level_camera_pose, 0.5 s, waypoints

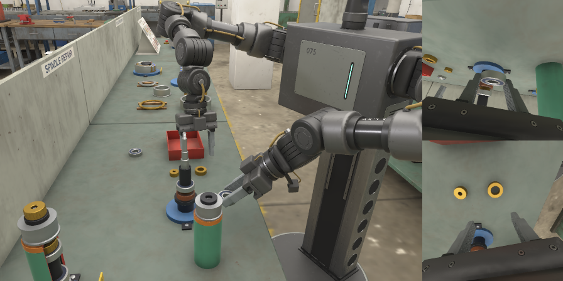R -29 443 814, 7 98 -20, 94 0 33, 70. L 51 458 631, -69 71 14, -20 0 -98, 45. Base. Camera 1353, 1 44 90, 100 -2 0
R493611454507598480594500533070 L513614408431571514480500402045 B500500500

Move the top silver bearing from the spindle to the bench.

R490611442505587451599500511070 L514625408431571514480500402036
